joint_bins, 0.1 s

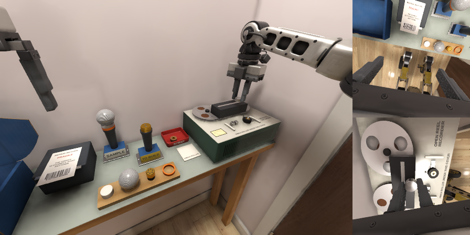R joints 123 58 -111 67 -77 103 -98, 481 -448 942, 0 0 -100, -97 -26 0, 24. L joints 146 30 -114 92 -43 98 -125, 381 132 1049, 0 0 -100, 0 -100 0, 110. Torso joints 236. Base. Camera 123 -35 1134, 80 -34 -50, -39 -92 0

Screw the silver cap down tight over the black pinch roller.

130 136 130 139 125 130 94 0 128 128 128 128 128 128 128 255 128 128 128 128
